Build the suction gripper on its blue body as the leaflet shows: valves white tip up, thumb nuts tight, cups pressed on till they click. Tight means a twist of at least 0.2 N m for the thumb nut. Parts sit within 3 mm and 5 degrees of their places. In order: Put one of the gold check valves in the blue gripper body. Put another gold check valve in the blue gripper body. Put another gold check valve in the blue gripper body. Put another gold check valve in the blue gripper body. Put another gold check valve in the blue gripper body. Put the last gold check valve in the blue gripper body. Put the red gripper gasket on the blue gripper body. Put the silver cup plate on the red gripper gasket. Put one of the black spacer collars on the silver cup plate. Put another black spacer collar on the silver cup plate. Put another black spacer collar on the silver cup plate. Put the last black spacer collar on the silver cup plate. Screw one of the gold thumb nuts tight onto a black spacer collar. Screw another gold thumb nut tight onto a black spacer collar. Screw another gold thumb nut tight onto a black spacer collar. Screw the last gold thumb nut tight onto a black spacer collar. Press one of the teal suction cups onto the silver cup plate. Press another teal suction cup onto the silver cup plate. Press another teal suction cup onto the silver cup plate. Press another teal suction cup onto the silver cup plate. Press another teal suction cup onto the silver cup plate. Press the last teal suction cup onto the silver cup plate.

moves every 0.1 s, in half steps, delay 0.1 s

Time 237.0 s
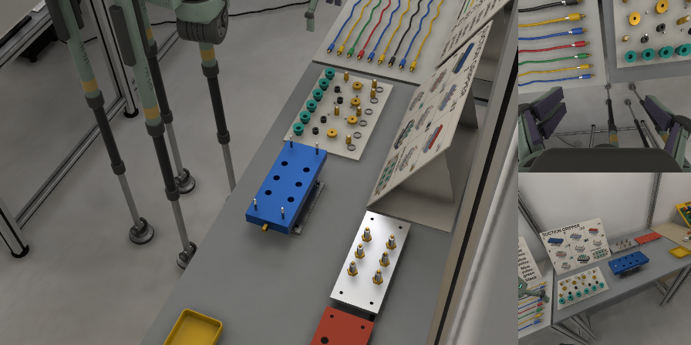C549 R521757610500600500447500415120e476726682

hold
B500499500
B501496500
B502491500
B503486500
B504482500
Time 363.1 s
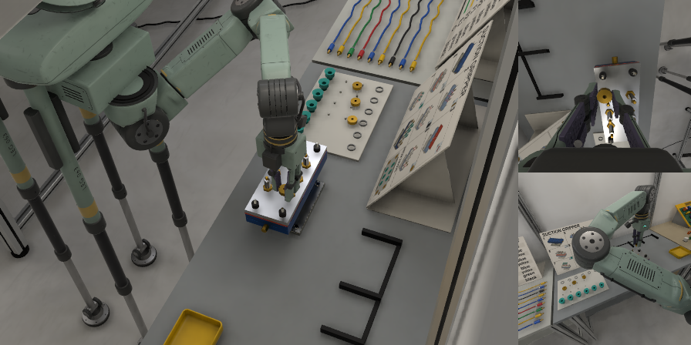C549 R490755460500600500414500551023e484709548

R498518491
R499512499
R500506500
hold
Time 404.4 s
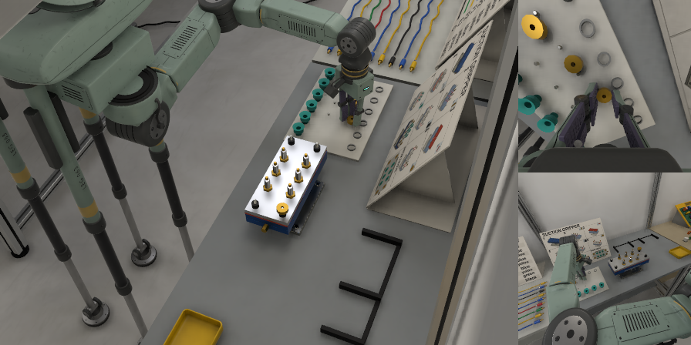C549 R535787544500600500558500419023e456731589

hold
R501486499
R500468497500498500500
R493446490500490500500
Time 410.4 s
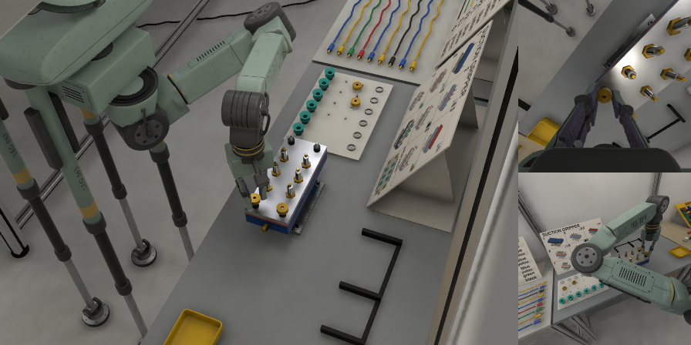C549 R475762464500600500599500513023e487721552

R499502499499604501500e499500501
R499502499500606500500e504508499
R499500499500604500500e503504497
R499500499500604500500e497494503
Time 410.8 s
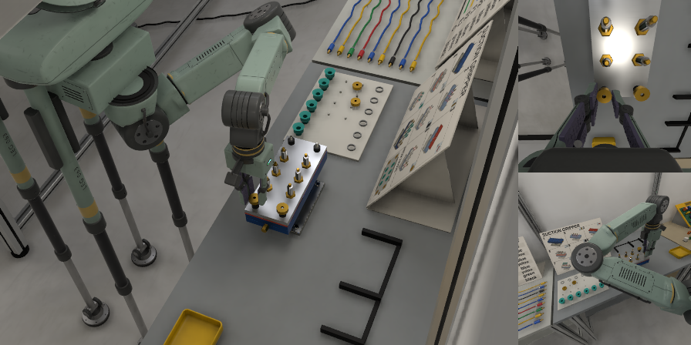C549 R475762464500600500579500439023e487721551

R499502499499604501500e500502500
R499500499499604501500e500502503
R497500500500606500500e503506500
R497500500499602499500e501504499
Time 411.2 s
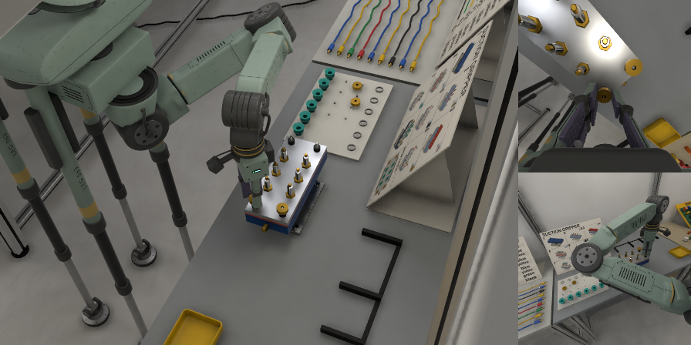C549 R475762464500600500513500401023e487721551

R497500500500606500500e501502501
R497500500500604500500e500500500
R499500501500604500500e500502503
R499500501500604500500e498498504
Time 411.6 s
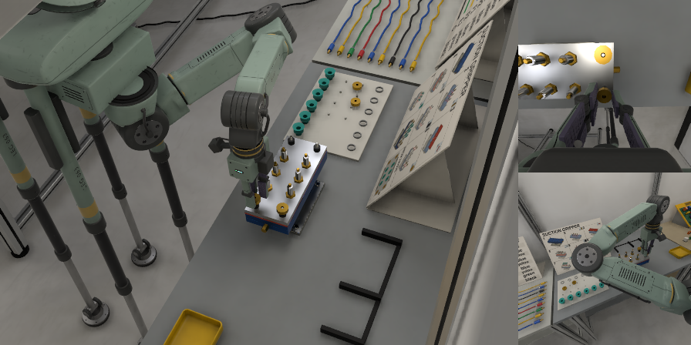C549 R475762464500600500440500420023e487722551

R499500501500604500500e501504501
R499500501500584500500
R499502501500560500514
R499500501500532500509
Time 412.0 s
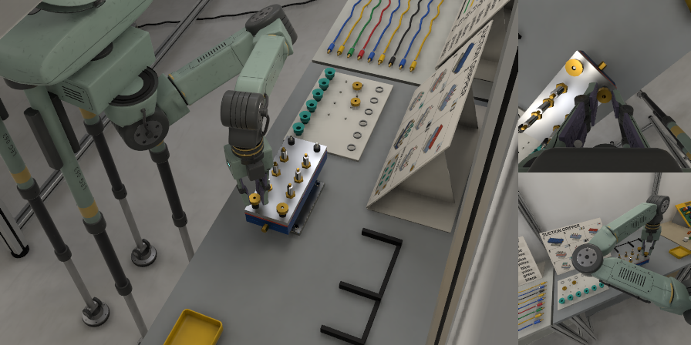C549 R474762464500600500403500475023e489725550

R500500500500512500500
hold
hold
hold
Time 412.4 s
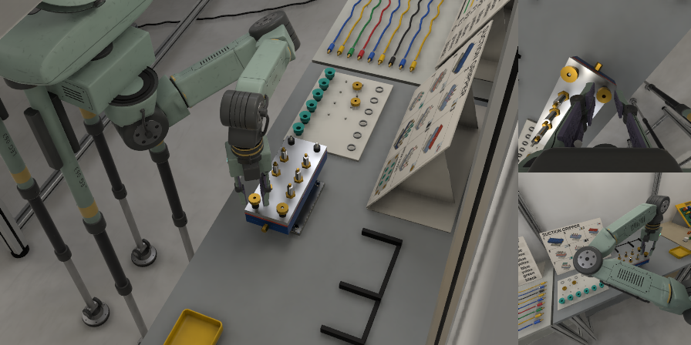C549 R474762464500600500401500485032e489726550

R500500500500472500500e491482508
R500500500500444500500
R500500500500420500500
R500500500499402501500e470446517
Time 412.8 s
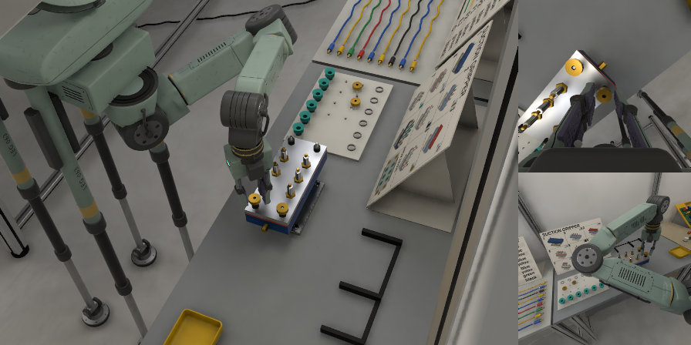C549 R474762464500600500413500451032e487720552

R500500500499390501500
R500500500500390500500e484472506
R500500500500392500500e501502499
R501500499499390501500e499500501
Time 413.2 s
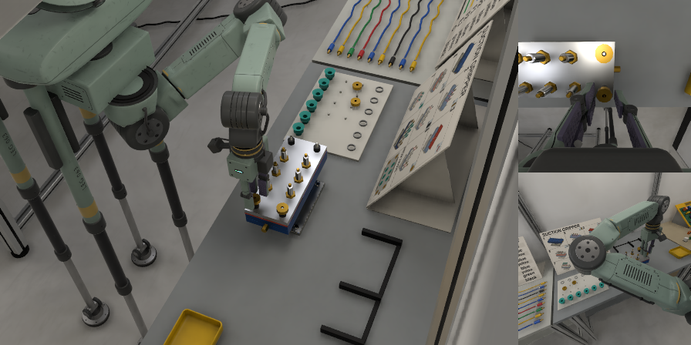C549 R474762464500600500477500403032e483713554

R500500500500390500500e496494501
R500500500501390501500e501502499
R501500499500392500500e506508500
R503500500500390500500e497496503
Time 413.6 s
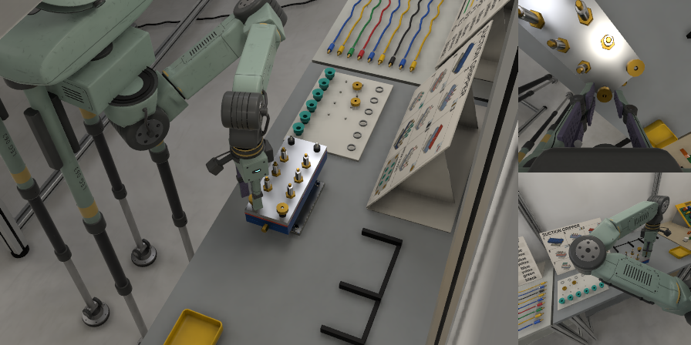C549 R475762464500600500555500416032e483713553

R500500503500390500500e497496503
R499500501500392500500e501504501
R500500500500392500500e501502501
R500500500500390500500e500500500
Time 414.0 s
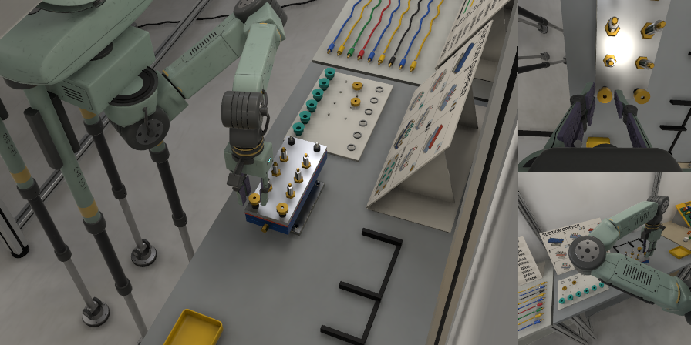C549 R475762464500600500598500482032e482713554

R500500500500390500500e503504500
R500500500499392501500e497498503
R500500500499390501500e496496504
R500500500501390501500e501502499
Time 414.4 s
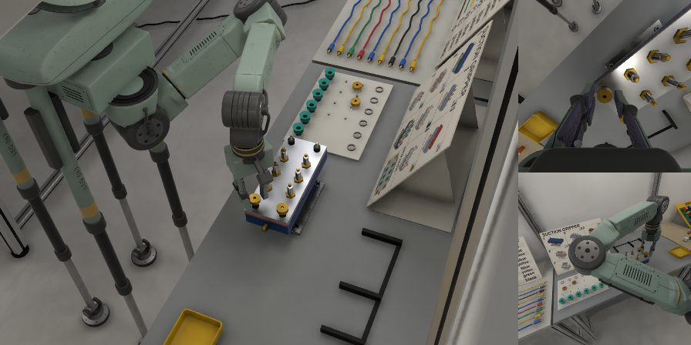C549 R475762464500600499580501560032e482712554

R500500500501390501500e506508497
R500500500500392500500e501502499
R499500501500392500500e499498501
R499500501500390500500e497496500
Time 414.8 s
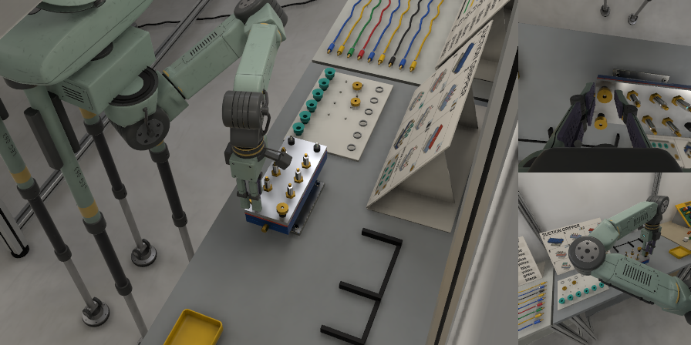C549 R474762464500600499510501599032e482713554

R500500500500392500500e497496500
R500500500501390501500e499498499
R500500500501390501500e500498500
R500500500500394500500e493488501
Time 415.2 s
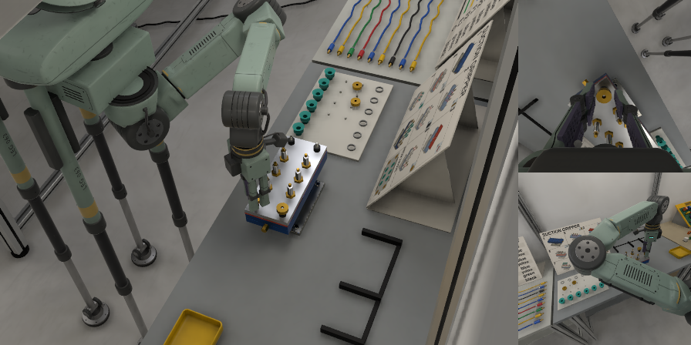C549 R474762464500600500435500576032e482712554

R500500500500414500500
R500500500500438500500
R499500499500468500500
hold
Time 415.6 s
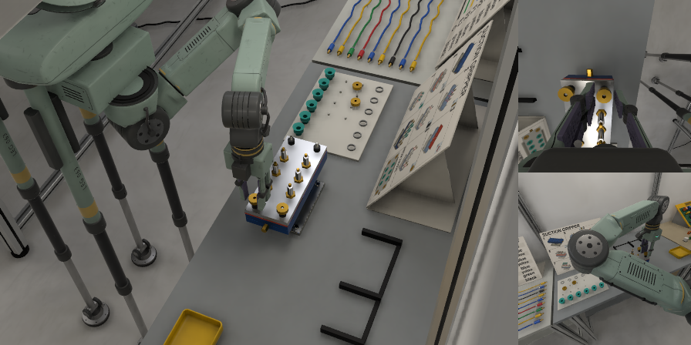C549 R474762464500600500407500537032e478707555

R500500500500498500500
R500500500500500500477
hold
hold
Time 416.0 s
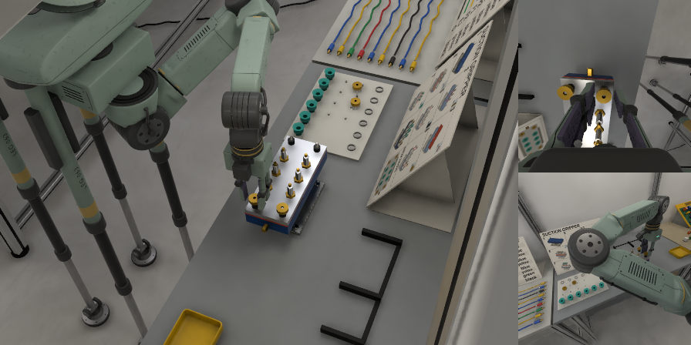C549 R474762464500600500407500536028e478706555

hold
hold
hold
hold
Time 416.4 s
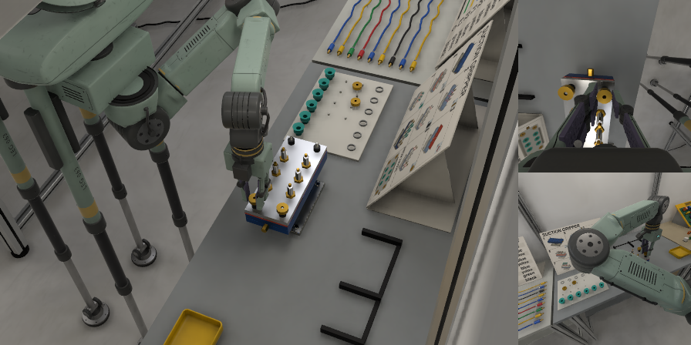C549 R474762464500600500407500536023e478706555

hold
hold
hold
R499500501500526500500e514522498
R499500501500554500500
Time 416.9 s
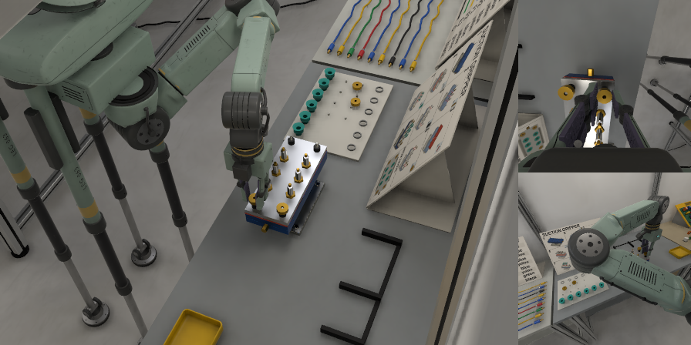C549 R474762464500600500409500543023e479708554

R499500501500578500500
R499500501500596500500
R501500501500604500500e535564487
R501500501500604500500e523544490
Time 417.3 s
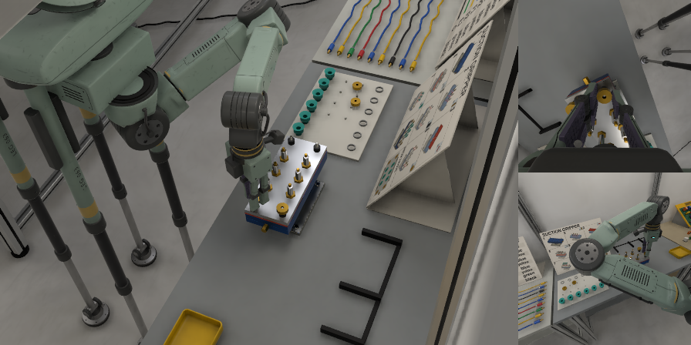C549 R474762464500600500455500589023e486719552

R501500501500604500500e512524495
R500500500500602500500e501502501
R500500500500604500500e496492504
R500500500500606500500e501502501
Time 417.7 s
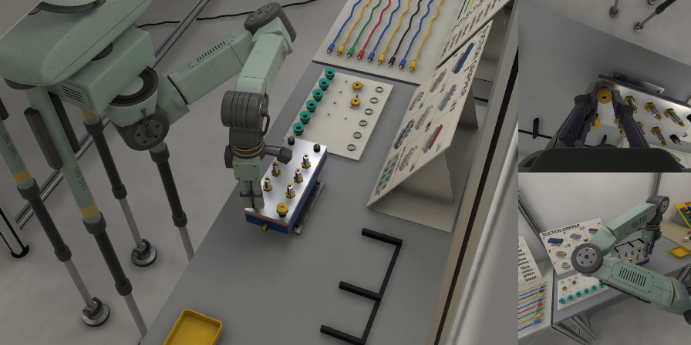C549 R474762464500600500531500595023e487721552

R500500500500602500500e501502499
R500500500500604500500e503504500
R501500499500604500500e501502501
R501500499500604500500e496492504
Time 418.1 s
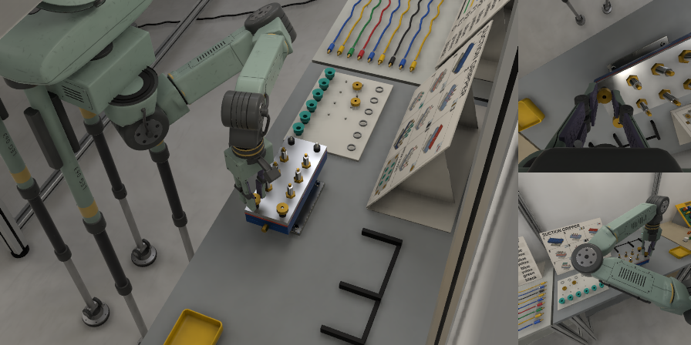C549 R475762464500600500589500545023e487722551

R501500499497602500500e497498500
R500500497500604500500e501500501
R499500499500604500500e501500499
R499500499500604500500e504508499
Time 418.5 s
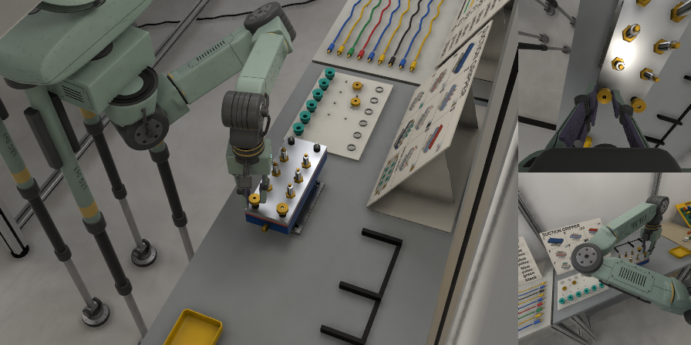C549 R475762464500600500596500471023e487721552

R499500499499604501500e501504499
R499500499499606501500e497494503
R499500499499606499500e500500500
R499500499499606499500e500502500
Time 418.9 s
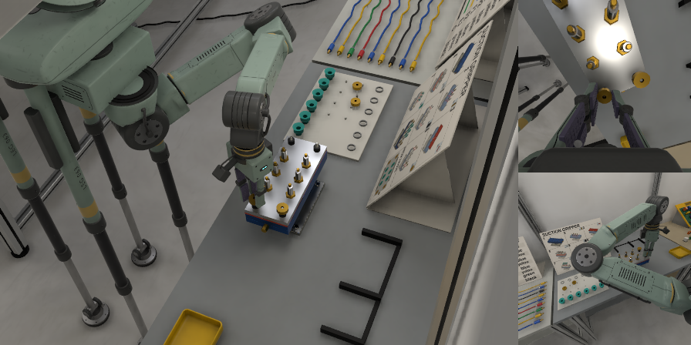C549 R475762464500600500547500412023e487722551

R499500499500604500500e501504499
R497500500500604500500e500500500
R497500500499606501500e500502503
R497500500499602501500e499500501
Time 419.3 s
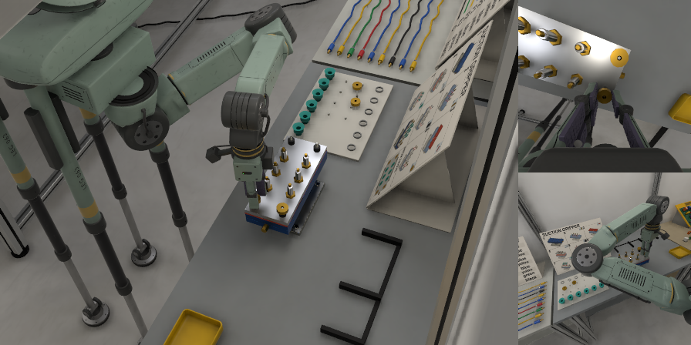C549 R475762464500600500472500404023e487722551

R497500500500604500500e499498501
R497500500500604500500e499496501
R499500501500606500500e503506500
R499500501500600500500
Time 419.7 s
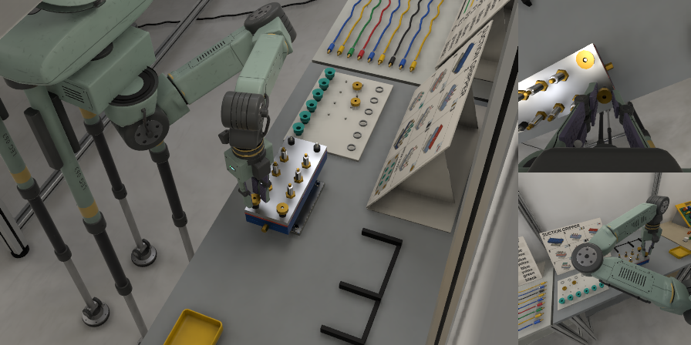C549 R475762464500600500413500452023e487722551

R499500501500584500500
R499500501500560500514
R499500501500532500509e506514497
hold
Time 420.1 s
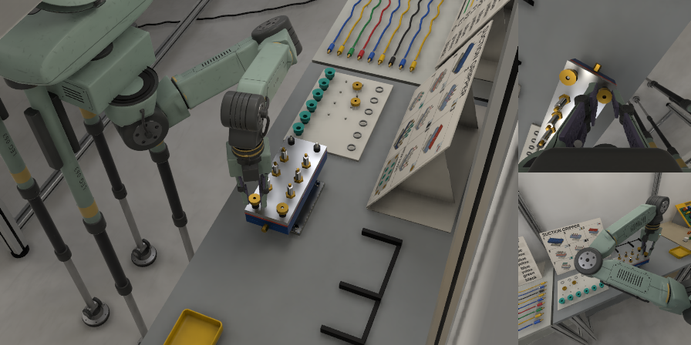C549 R474762464500600500400500496027e490729549

hold
hold
hold
R500500500500474500500
R500500500500444500500
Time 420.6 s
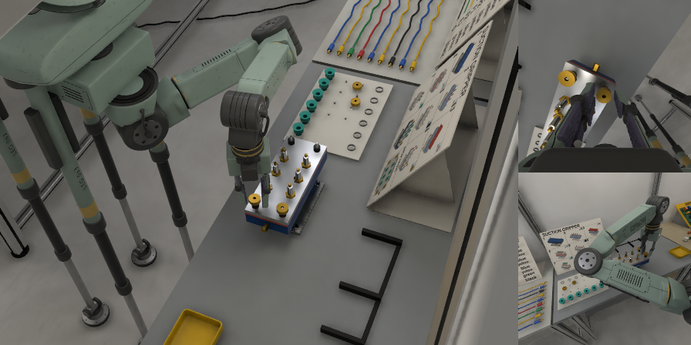C549 R474762464500600500400500494032e490727550

R500498500500418500500e478454517
R500498500500400500500
R500500500500392500500
R500500500499392501500
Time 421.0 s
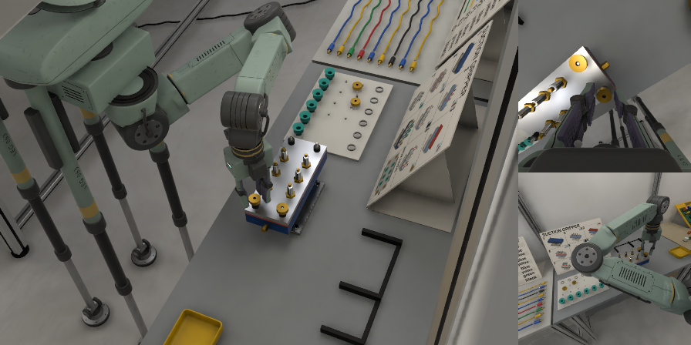C549 R474762464500600500424500436032e485717553

R501500499499390501500e481470509
R500500500499392501500e499500501
R500500500500392500500e506510497
R500500500500392500500e497496500
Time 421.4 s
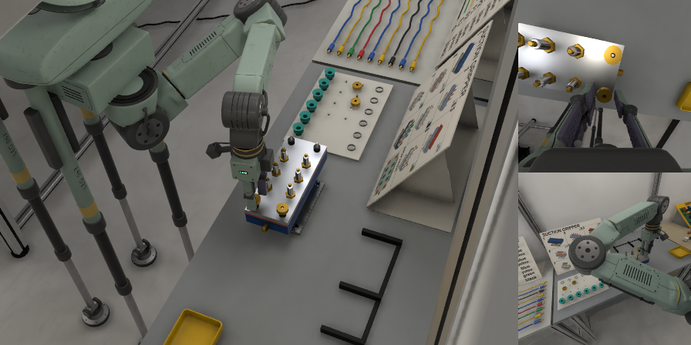C549 R474762464500600499495499400032e483714554

R500500500500390500500e497494500
R500500500500390500500e503504500
R501500499499392501500e501504501
R501500501499390501500e499502501
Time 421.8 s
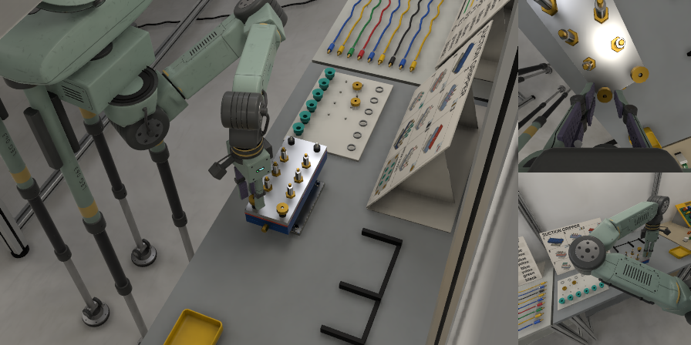C549 R474762464500600500570500428032e482713554

R501500501501390501500e499498501
R500500500501394501500e499496501
R500500500500390500500e500500500
R500500500500392500500e503506500
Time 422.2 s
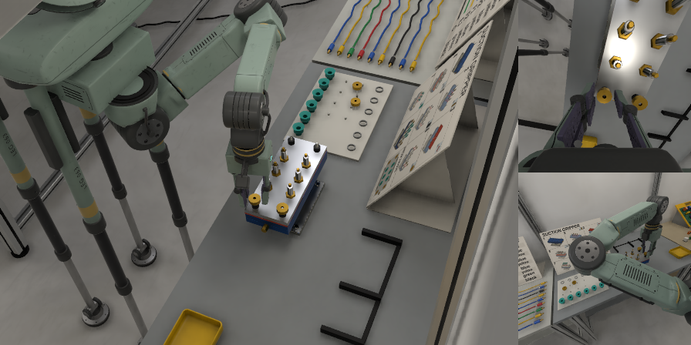C549 R475762464500600500600500502032e482713554

R500500500500392500500e497496500
R500500500500392500500e496492501
R499500501501392501500e501502501
R499500501501392501500e504506499
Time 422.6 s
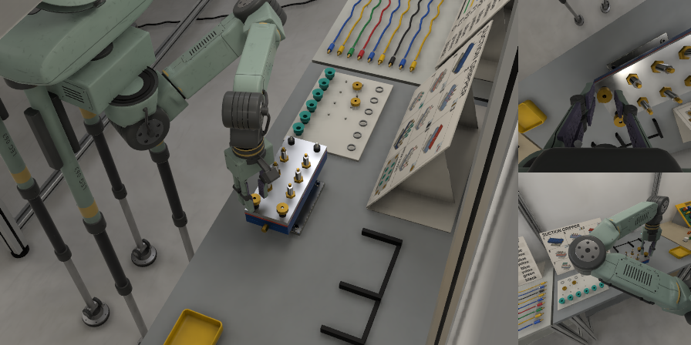C549 R475762464500600499567500574032e482713554

R500500500500392500500e501502499
R500500500500392500500e500500500
R500500500500392500500e499498501
R500500500500390500500e497496500
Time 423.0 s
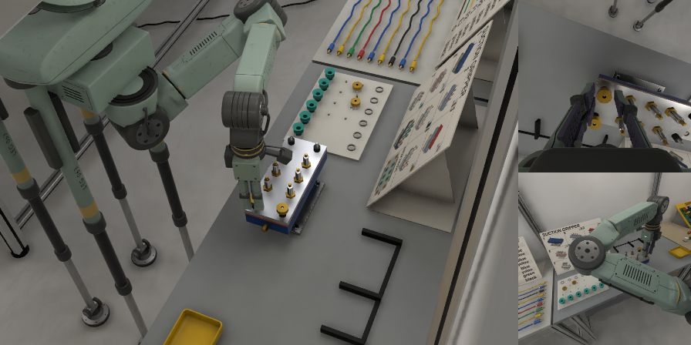C549 R474762464500600500492500600032e482713554

R500500500500392500500e497496500
R499500499500392500500e487478504
R500500500501412501500e486476505
R499500501501438501500e499498501
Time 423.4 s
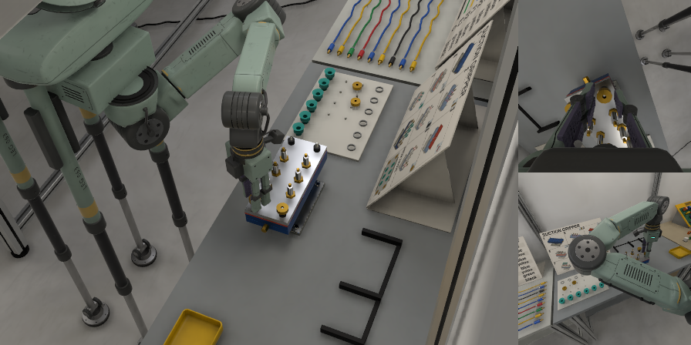C549 R474762464500600500424500565032e480709554

R500500500500466500500
hold
hold
R499500499499502501477e506508500
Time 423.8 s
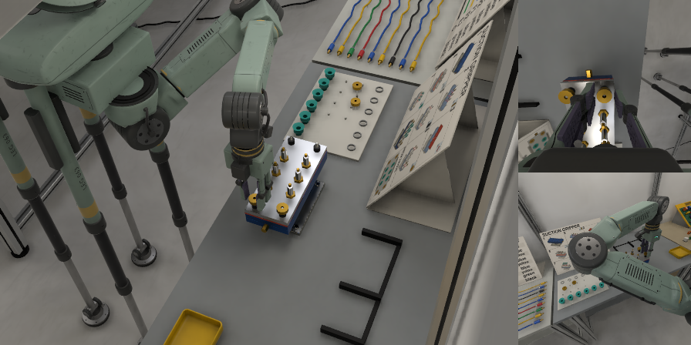C549 R474762464500600500412500547032e480710554

Re506508500
R500500500500500500500
hold
hold
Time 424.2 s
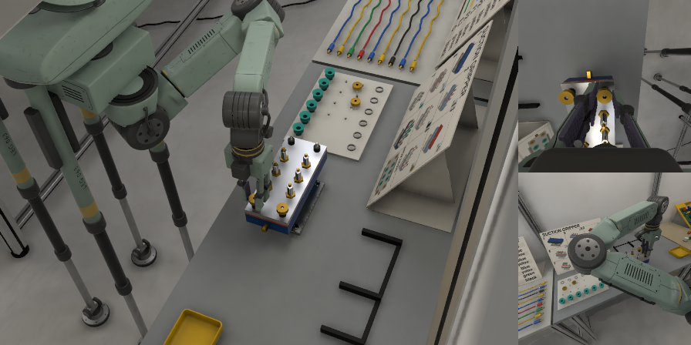C549 R474762464500600499412500547024e481711554

hold
hold
hold
R499500501500526500500
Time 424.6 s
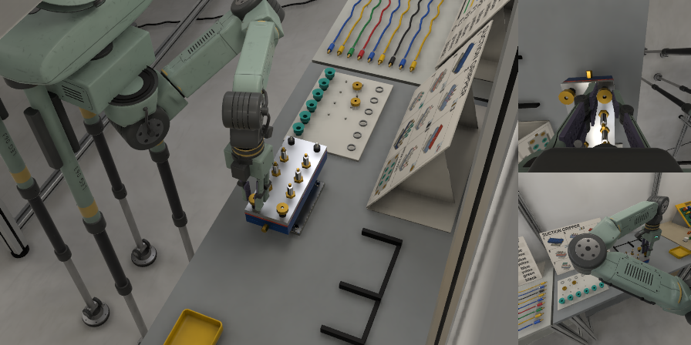C549 R474762464500600499412500547023e481711554

R499500501500556500500
R499500501500582500500e527550488
R499500501500602500500
R499500501500610500500e519534491
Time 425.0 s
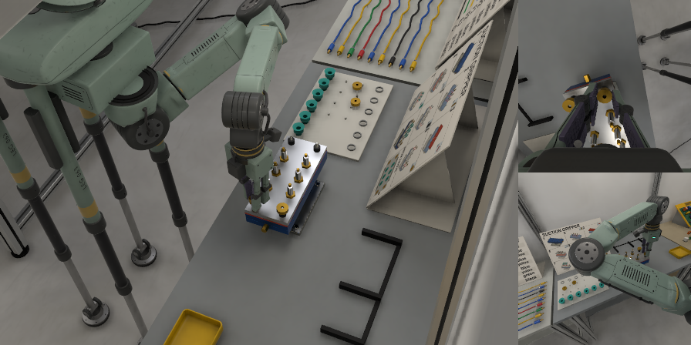C549 R475762464500600500442500581023e486720552

R499500501500610500500e509516495
R499500501500610500500e504508499
R499500501500608500500e497496503
R500500500500612500500e500500503
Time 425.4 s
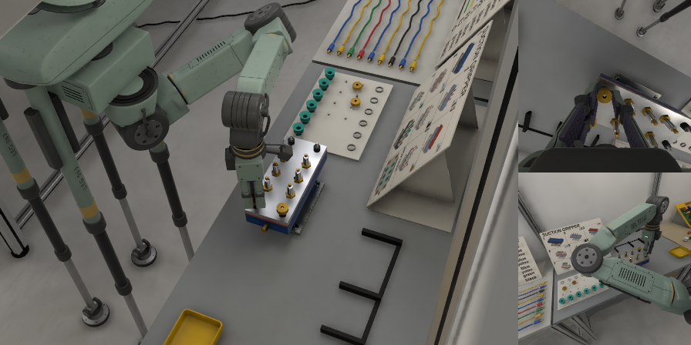C549 R475762464500600500519500598023e487721552

R500500500500612500500e501504501
R500500500499610499500e497496503
R500500500499610499500e500502503
R500500500500608500500e503506500
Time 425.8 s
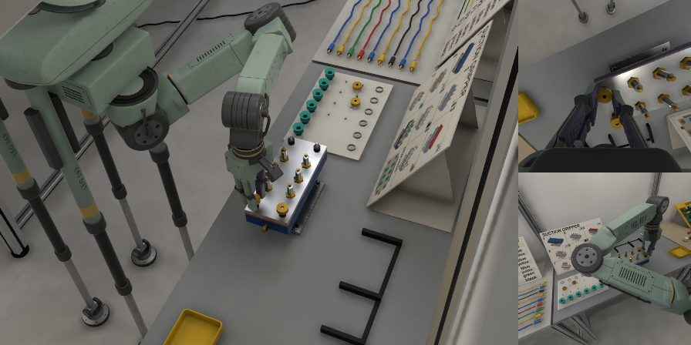C549 R475762464500600500585500552023e487721552

R500500500500608500500e499496501
R500500500500608500500e500500500
R500500500500610500500e501504499
R500500500500610500500e499496501
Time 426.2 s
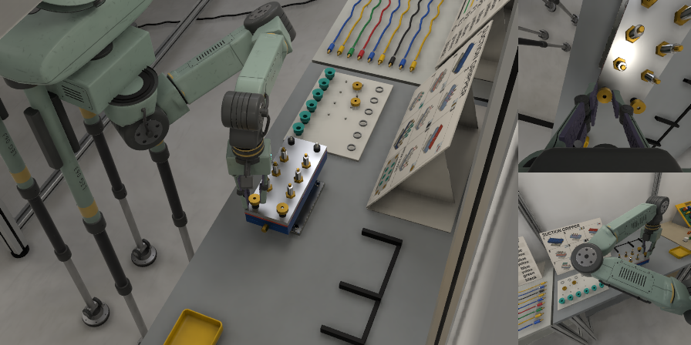C549 R475762464500600500597500474023e487722552

R500500500500612500500e501500499
R500500500500610500500e501502499
R500500500500608500500e496492501
R499500499500608500500e501502501
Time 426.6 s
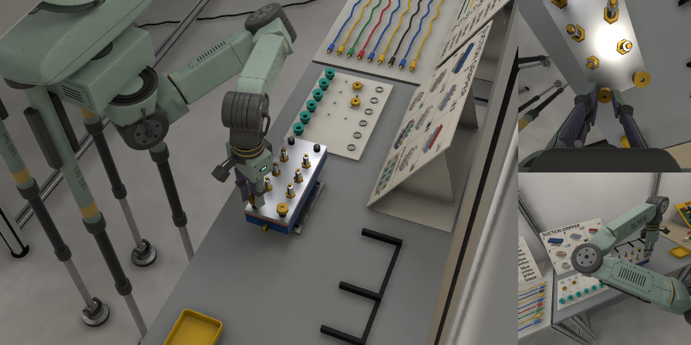C549 R475763464500600500546500411023e487721552

R499500499499608499500e503506497
R499500499499608499500e497496503
R499500499500610500500e501502501
R499500499500610500500e501502501
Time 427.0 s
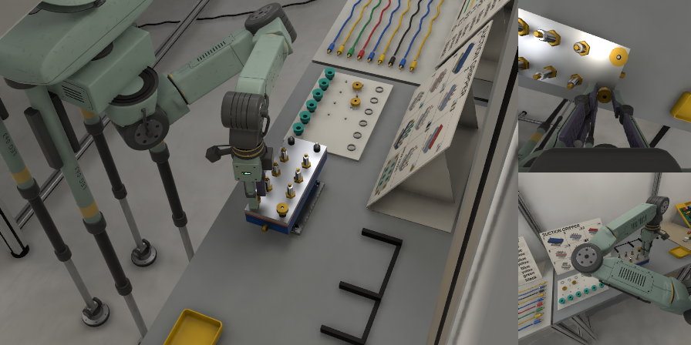C549 R475763464500600500468500405023e487722551

R499500499500610500500e497492503
R499500499500608500500e506510497
R499500499500608500500
R497500500499588501500
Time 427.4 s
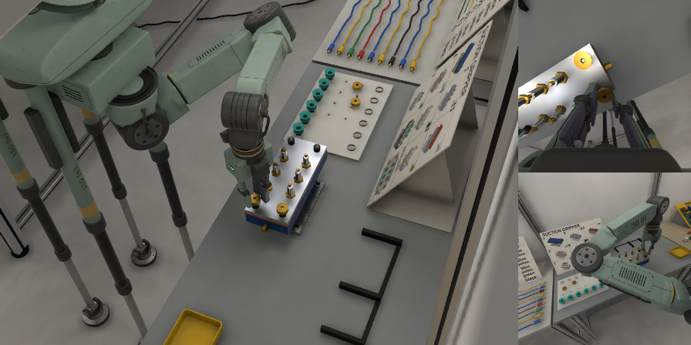C549 R475763464500600500409500458023e489725550

R497500500499564501514
R497500500500534500509
R499500499500512500500
hold
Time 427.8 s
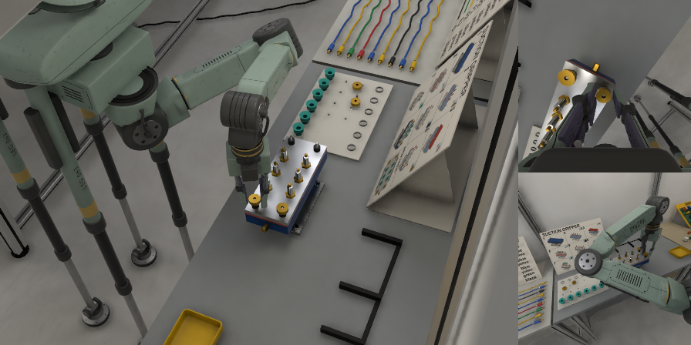C549 R474763464500600500400500497032e491730548

hold
hold
R500500500500474500500e491480511
R500500500500444500500
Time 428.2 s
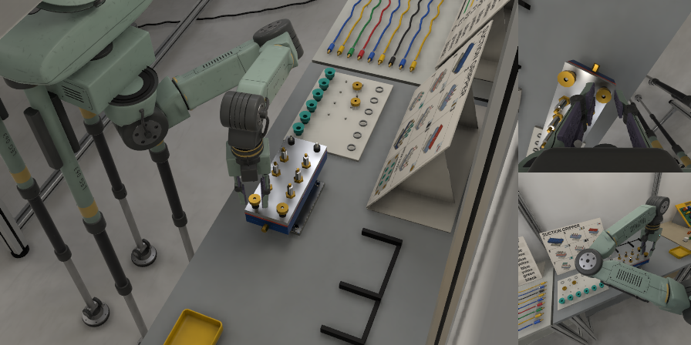C549 R474763464500600500401500490032e490729549

R500498500500416500500
R501500499500398500500
R501500499500394500500e468440518
R501500501500392500500
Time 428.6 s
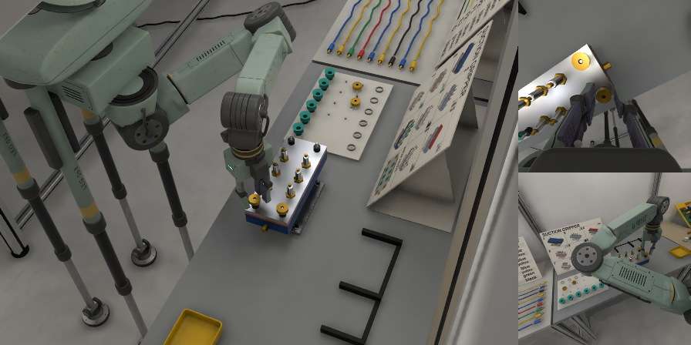C549 R474763464500600500430500428032e485717552

R500498500499390501500e480468510
R500500500499390501500e496496504
R500500500500392500500e497496503
R501500501500390500500e497496503
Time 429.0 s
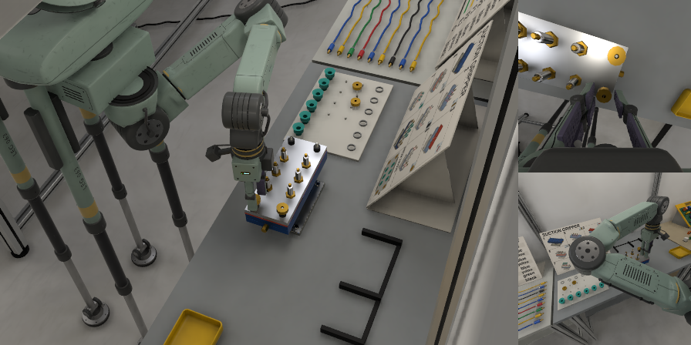C549 R474763464500600500506500400032e482713554

R500500500500392500500e503504503
R500502500500390500500e503504500
R500500500500392500500e500502500
R500498500500392500500e503506500
